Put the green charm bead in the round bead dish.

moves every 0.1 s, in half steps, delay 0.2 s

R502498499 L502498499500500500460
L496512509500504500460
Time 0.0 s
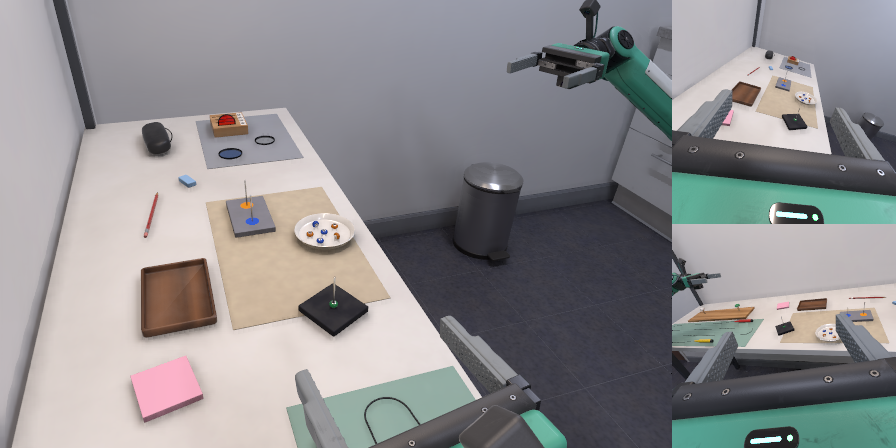C533 R593565479417507444445503583110e712615488 L509573319461507592592493539110e599596211

L485534526503508501460
L474554545503514501460
L467568561500516500470
L467568570495516498500
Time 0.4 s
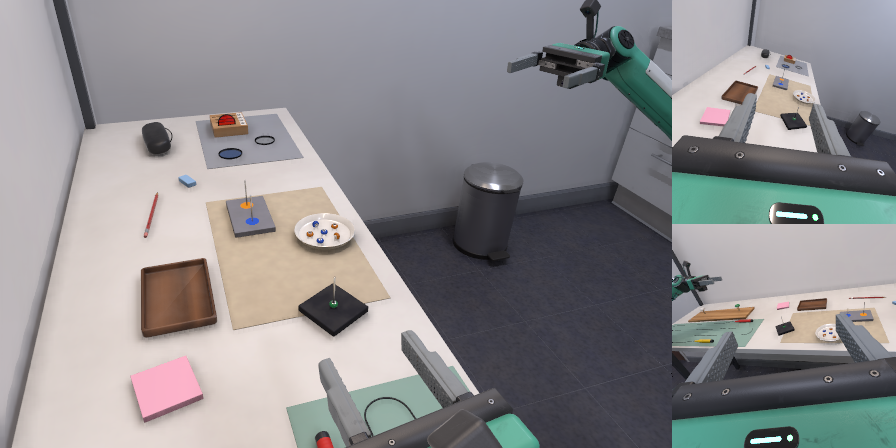C533 R593565479417507445445503583110e712615488 L507578323465505594593492535049e596597212

L471560572491514496500
L475548572488510495500
L479538568486506494500e423476530
L483530566481506494500e428486536
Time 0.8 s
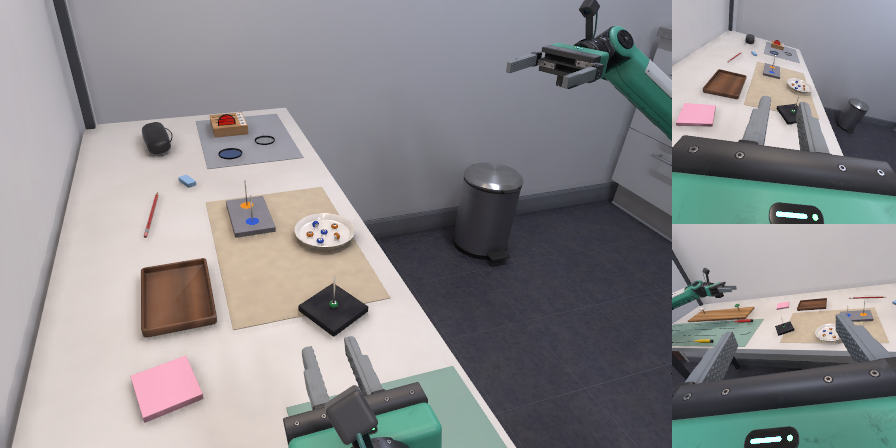C533 R592565479417507445445503583110e712615488 L499592338476510597597491525029e579597218

L487524566478504493500e433500545
L490518571476500493500e435504548
L493514572473498492500e432500555
L495508571470496491500e430498560
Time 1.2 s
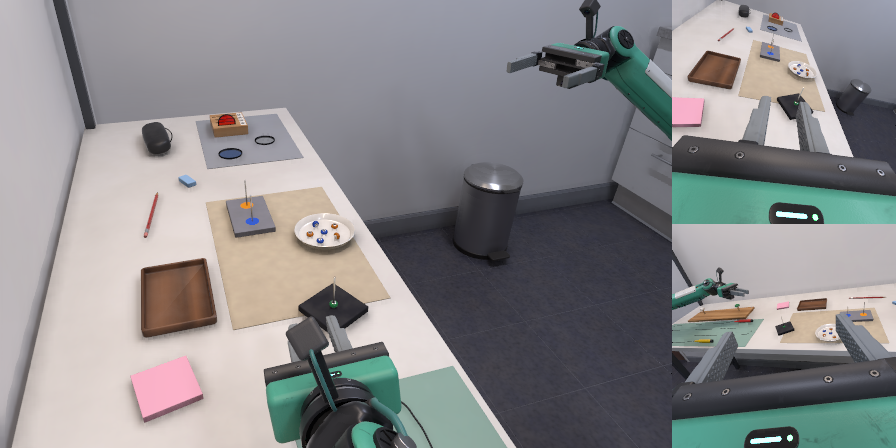C533 R593565479417507444445503583110e712615488 L495599353481524595597490522029e564594226

L498506569466494491500
L501504570466494491500
L505502568466492491500
L505504565463492490500
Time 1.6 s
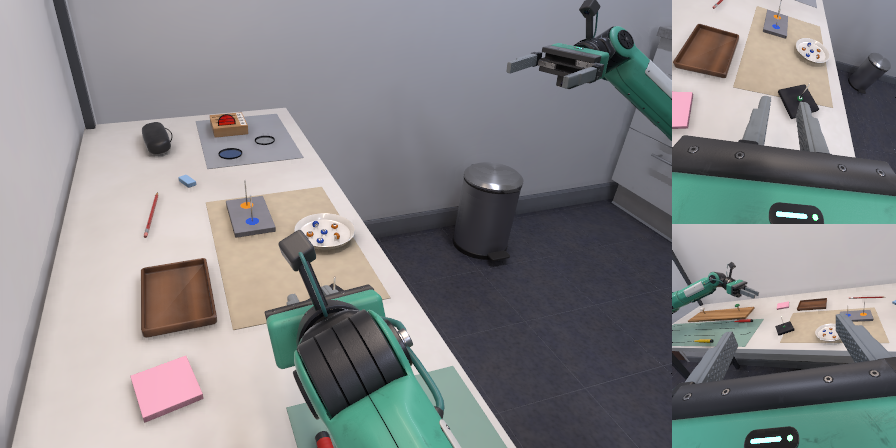C533 R593565479417507445445503583110e712615488 L494601368481546586596489527029e549594238

L509504563463490490500
L512506564463490490500
L514510560464490492500
L515516558464490492500
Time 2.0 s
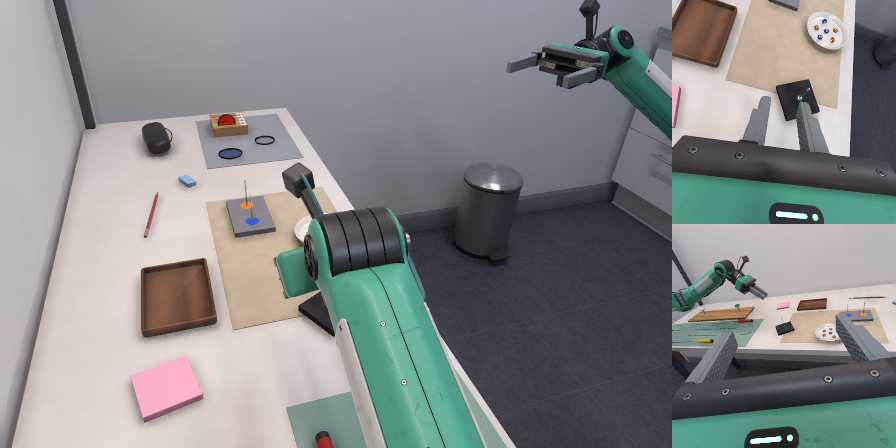C533 R593565479417507444445503583110e712615488 L495603383480569570593490536029e535595258

L519522556464488492500
L518526551467488493500
L517530545469490494500
L514532538475492495500
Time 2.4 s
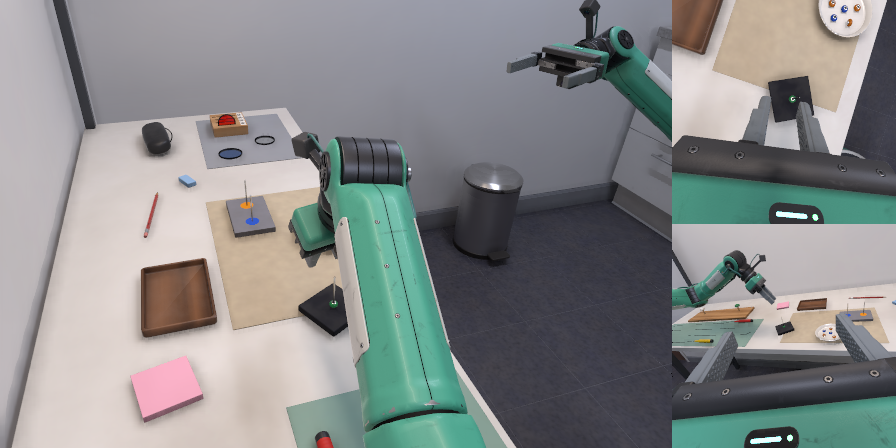C533 R593565479417507444445503583110e712615488 L498607396481586547589495546029e526592282

L511528528482494496500
L508520516489496497500
L506508506
hold
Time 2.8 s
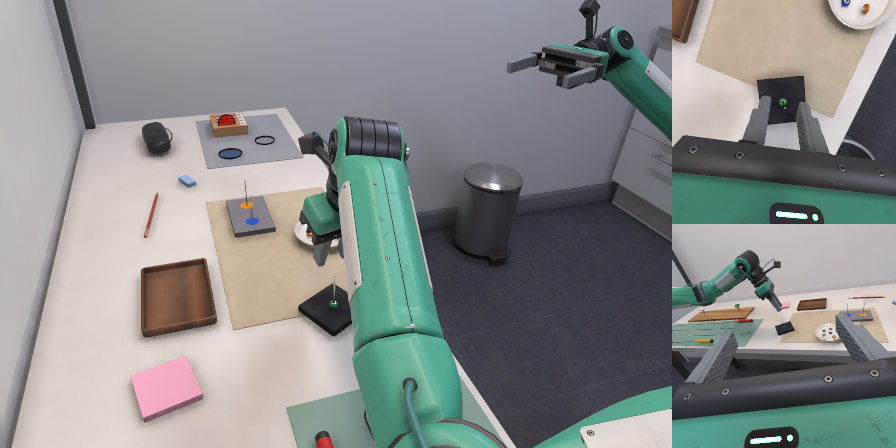C533 R593566479417507444445503583110e712615488 L501614404482593531586500551029e523590298

hold
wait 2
L503498496
L502496495
hold
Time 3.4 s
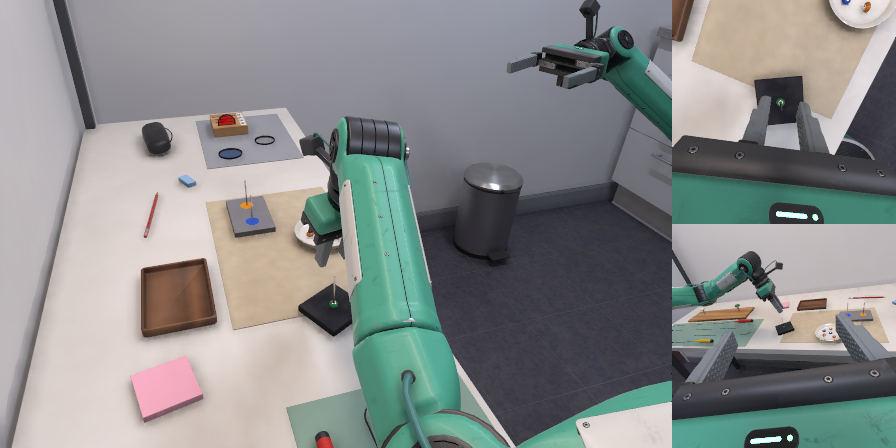C533 R593566479417507444445503583110e712615488 L501614405482594530586500551029e523590300

hold
hold
L502522499
L502546499
L501562497
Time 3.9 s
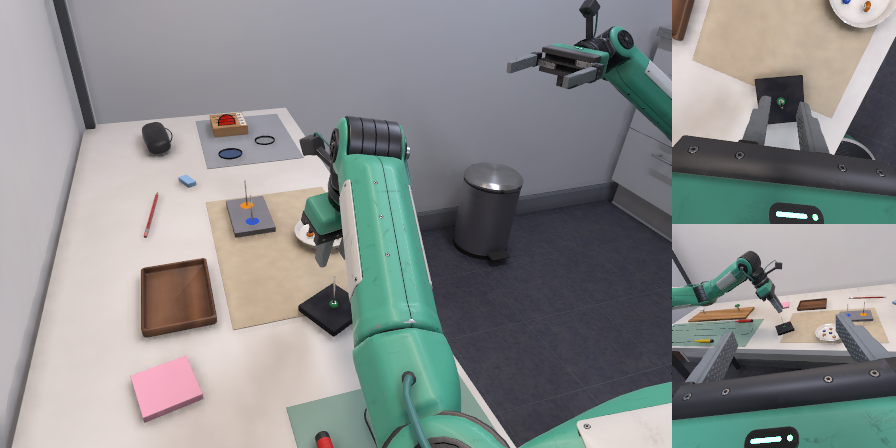C533 R593566479417507444445503583110e712615488 L501614404482594530586500551029e523590300

L502564499
L504562498
L502552499
L501538497
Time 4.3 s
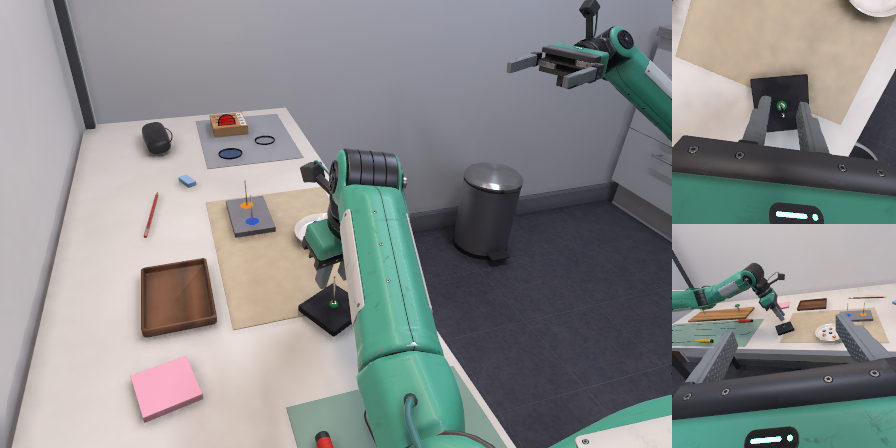C533 R593565479417507444445503583110e712615488 L501628405483594530586500551029e525597298

L501524497
L501512497
hold
L501498497
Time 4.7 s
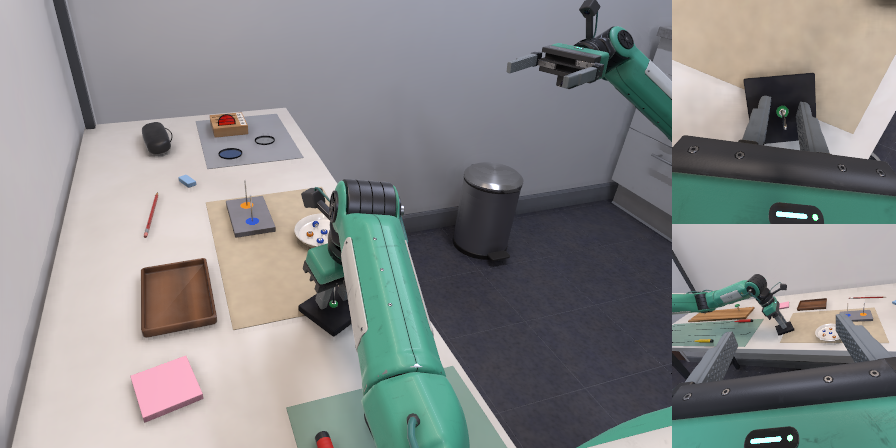C533 R593565479417507444445503583110e712615488 L501635405482594530586500551029e526600298

hold
L501498497500500500483
hold
hold
hold
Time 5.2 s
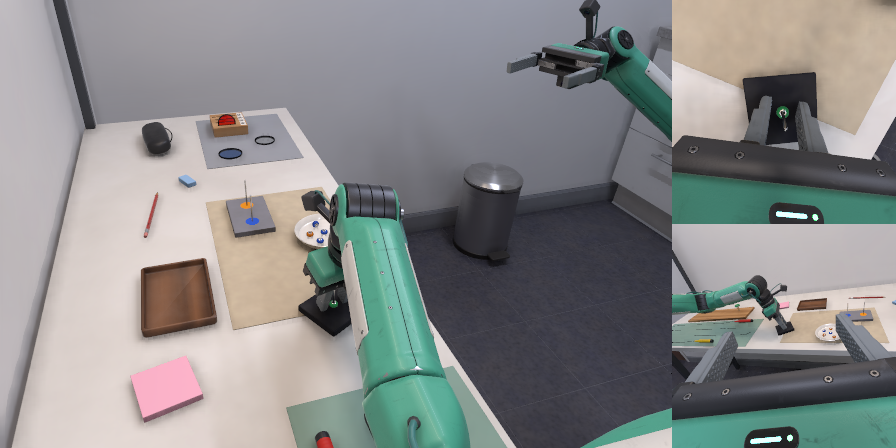C533 R593566479417507444445503583110e712615488 L502636404483594530586500551017e527600298

L501496497
L501488497
L501478497
L502462499
L502448499
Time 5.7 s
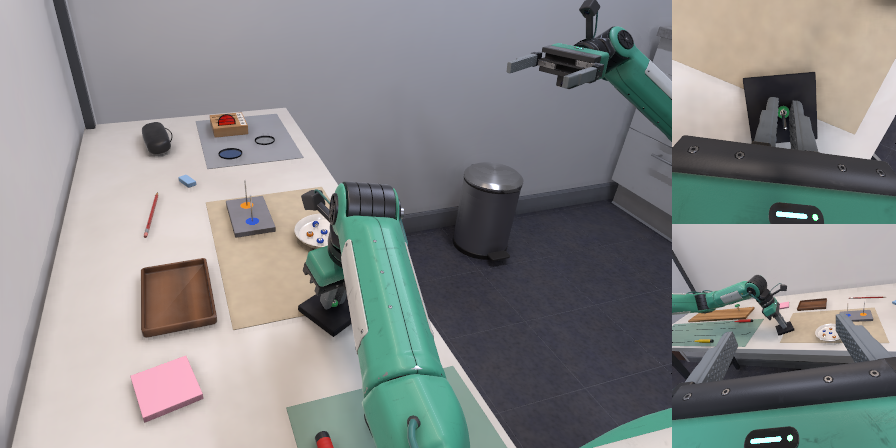C533 R593565479417507444445503583110e712615488 L501635404482594530586500551014e526599298

L501442497
L501446497
L501454497
L501466497
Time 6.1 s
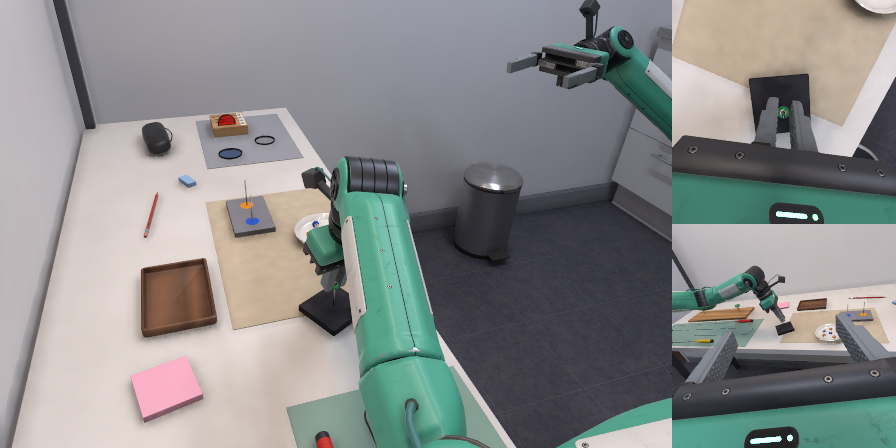C533 R593565479417507444445503583110e712615488 L502626404482594530586500551014e525595298

L501480497
hold
hold
hold
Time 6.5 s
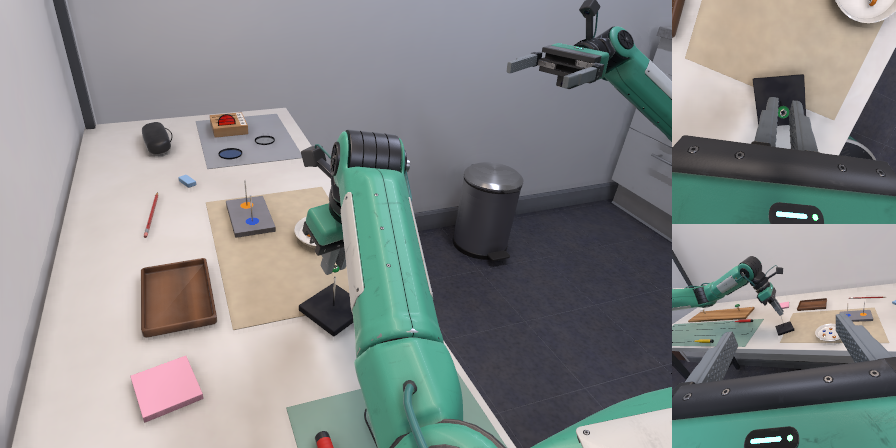C533 R593566479417507444445503583110e712615488 L502618404482594530586500551014e523592299

L502498529500504500500
L502498563501512502500
L503498591501518502500
L504498605503524501500
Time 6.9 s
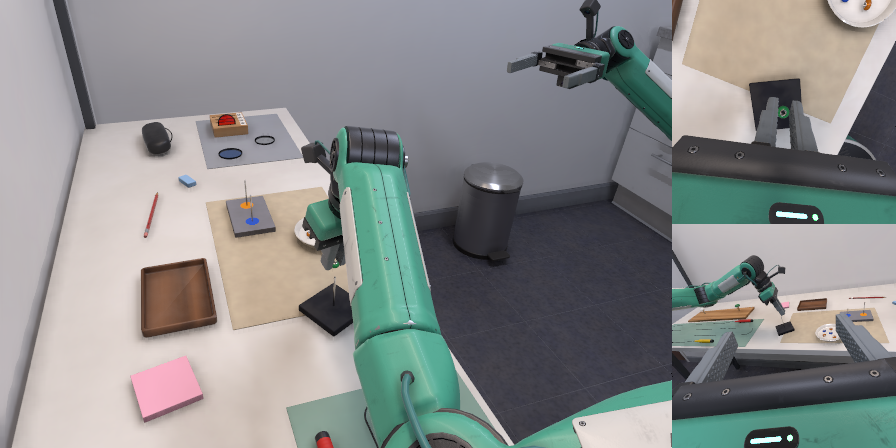C533 R593565479417507444445503583110e712615488 L502618409483594530587500549014e523592302

L506496613503528501500
L506498613504530503500
L507500614504530503500
L505508611503530501500
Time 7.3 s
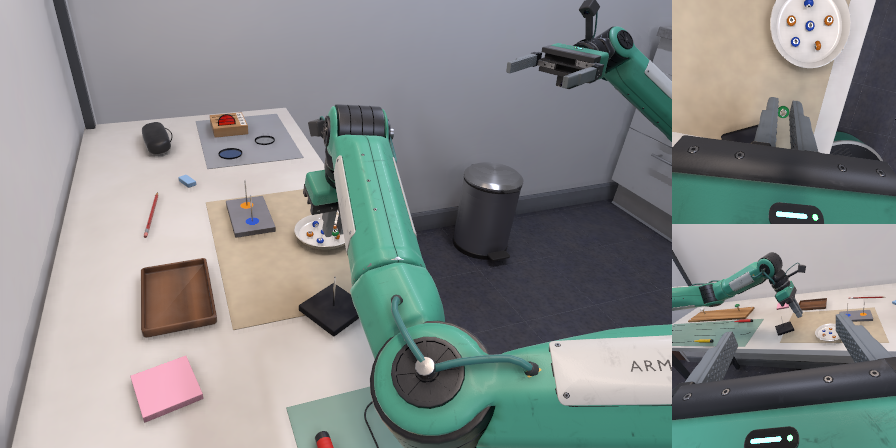C533 R593566479417507444445503583110e712615488 L502618432489593534595500532014e524589321

L504528600504528500500
L503546587505524502500
L503552557504518503500
L503544528503510501500
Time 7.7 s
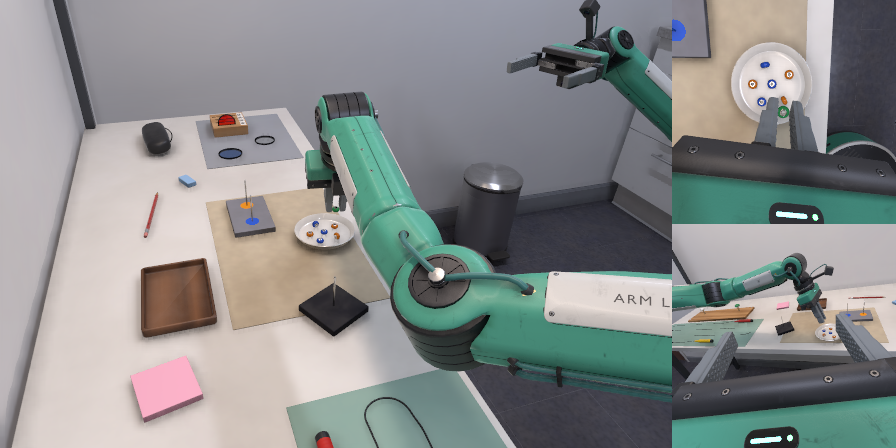C533 R593566479417507444445503583110e712615488 L503623455496593537599499511014e531585344

L500526509503504501500
L500506500501502502500
L501498497
hold
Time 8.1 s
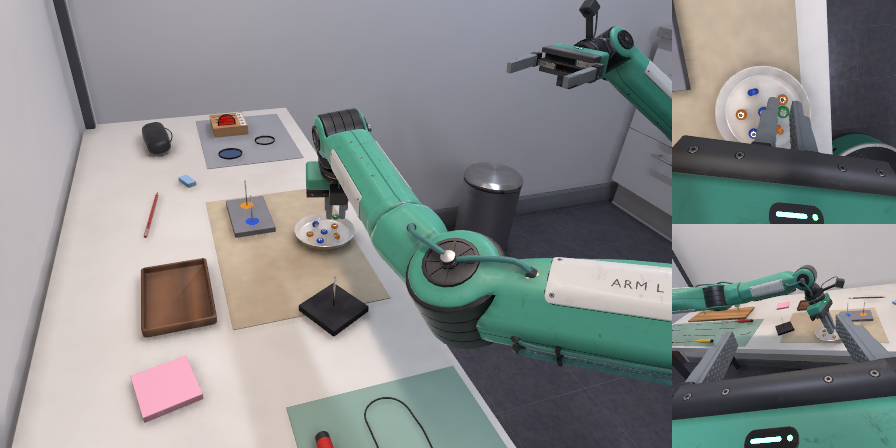C533 R593565479417507444445503583110e712615488 L503631461498592538600500505014e536586353

L503500496
L507508487
L509518479
L506522481
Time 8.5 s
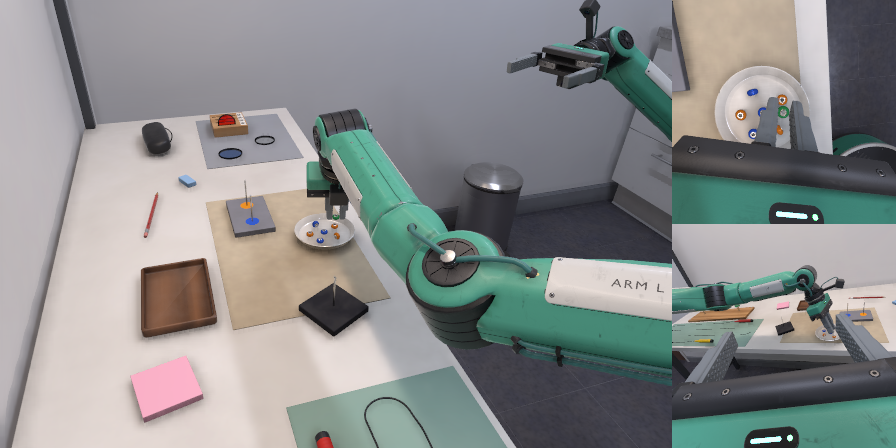C533 R593566479417507444445503583110e712615488 L504631461498592538600500504014e536587353

L502520492
L501516497
L502514499
L501508497
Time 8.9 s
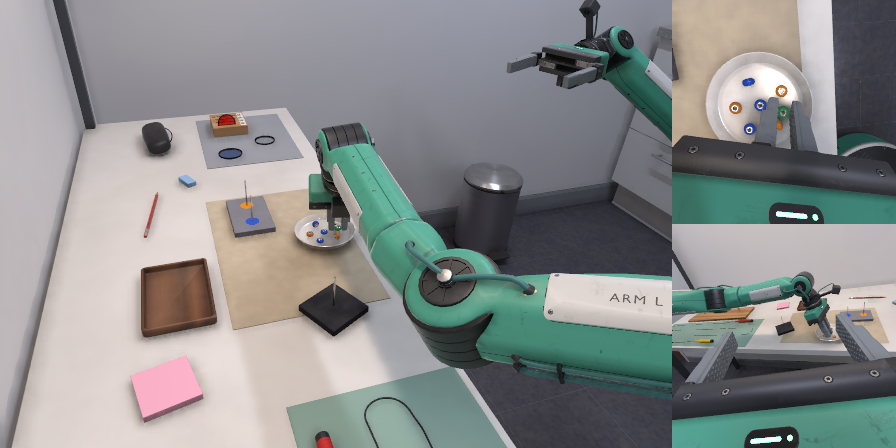C533 R593565479417507444445503583110e712615488 L504636459498592538600500504014e535590349

hold
hold
hold
L501498497500500500503
hold
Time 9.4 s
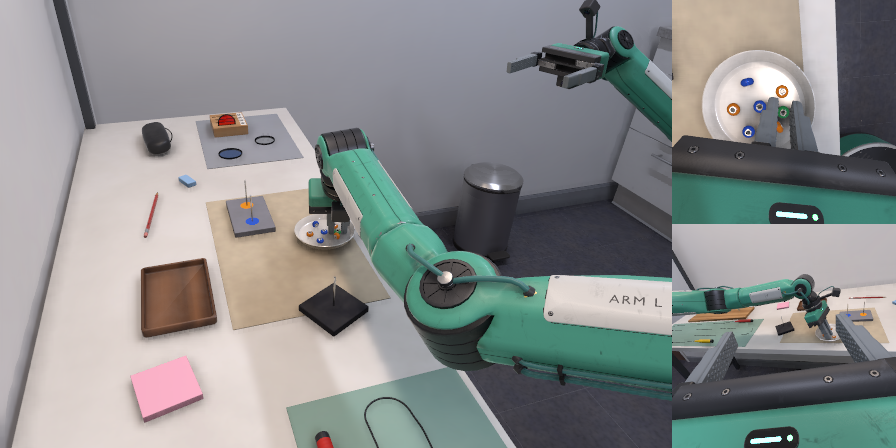C533 R593565479417507444445503583110e712615488 L504638459498592538600500504014e535591349

L503490496
L503478496
L501456493
L501434486e491482491
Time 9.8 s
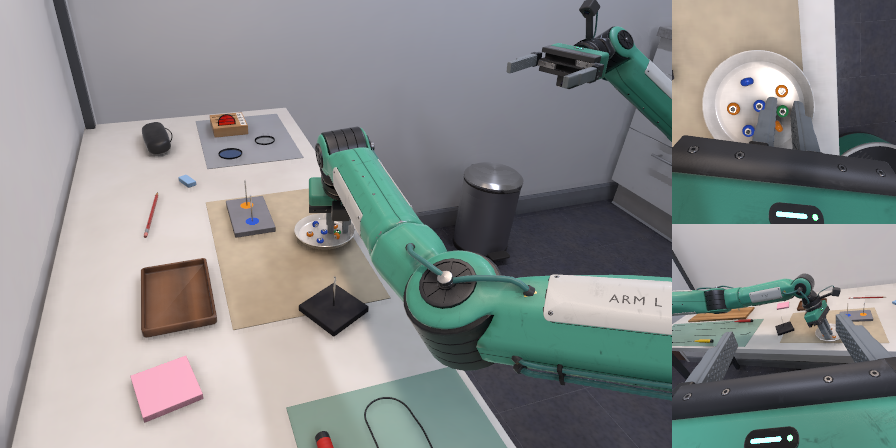C533 R593566479417507444445503583110e712615488 L504637459498592538600500504017e535591349

L501416477
L504408469
L503416467
L502436474
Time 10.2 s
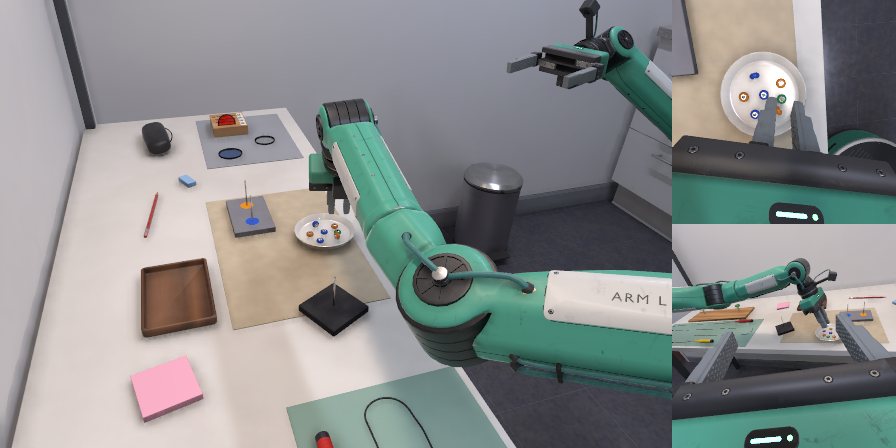C533 R593565479417506444445503583110e712615488 L505622455498592538600501504017e533587347

L500460484
hold
L503496496
hold
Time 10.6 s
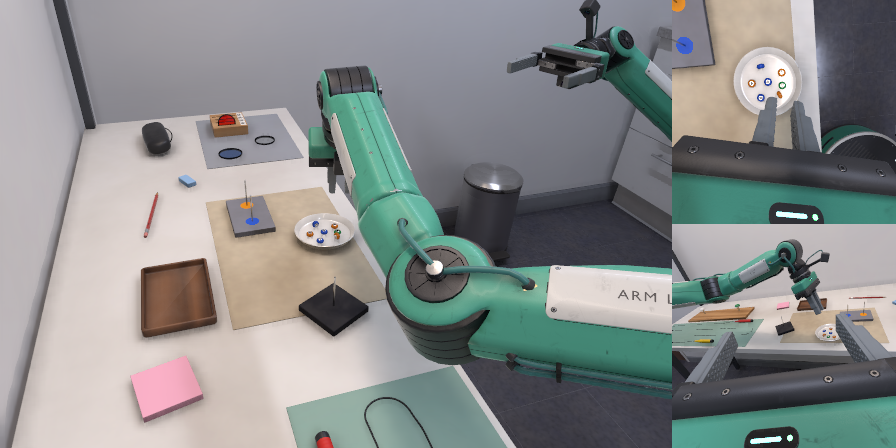C533 R593566479417507444445503583110e712615488 L505610451498592538600500504017e529581342

hold
L501498497
hold
hold
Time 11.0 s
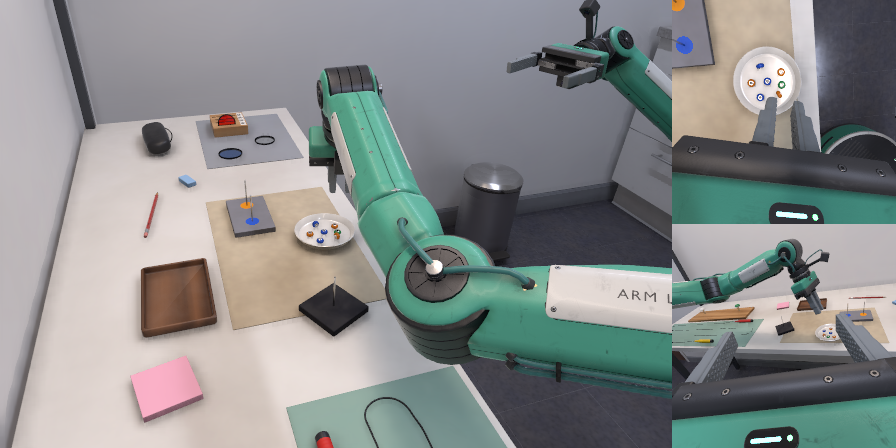C533 R593565479417507444445503583110e712615488 L505610451498592538600500504017e529581342

hold
hold
hold
hold
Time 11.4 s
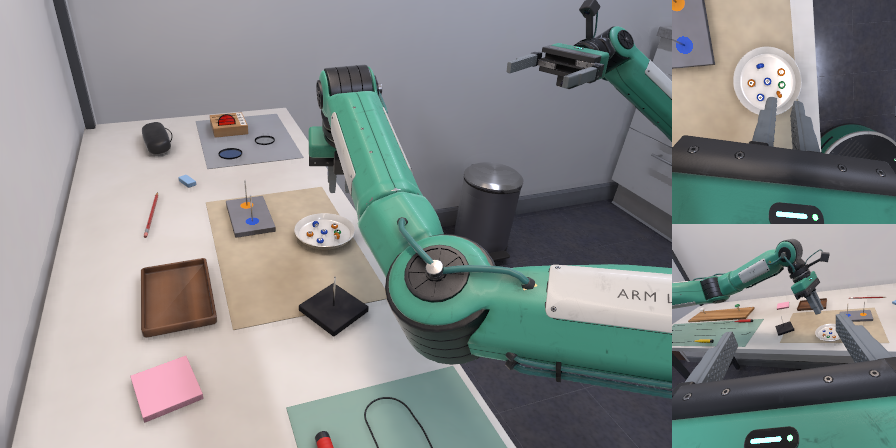C533 R593566479417507444445503583110e712615488 L505611451498592538600500504017e529581342

done
